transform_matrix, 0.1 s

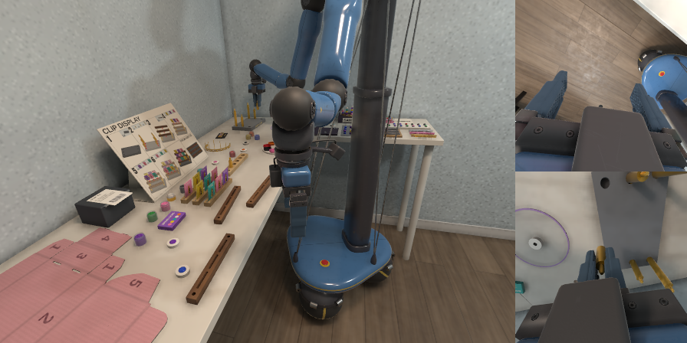R 353 -538 143, 2 -1 -100, 91 -41 2, 15. L 307 677 146, 0 0 -100, 0 -100 0, 94. Base. Camera 373 1142 473, 1 -90 -43, -100 3 -7
right matrix: 0.415 0.910 0.021 0.353 0.910 -0.415 -0.008 -0.538 0.001 0.023 -1.000 0.143; gripper: 0.015
left matrix: 1.000 0.000 0.000 0.307 0.000 -1.000 -0.001 0.677 0.000 0.001 -1.000 0.146; gripper: 0.094
base: 0.000 0.000 0.000

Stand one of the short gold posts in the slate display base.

right matrix: 0.418 0.909 0.007 0.345 0.909 -0.418 -0.002 -0.583 0.002 0.007 -1.000 0.115; gripper: 0.007
left matrix: 1.000 0.000 0.000 0.307 0.000 -1.000 0.000 0.677 0.000 0.000 -1.000 0.146
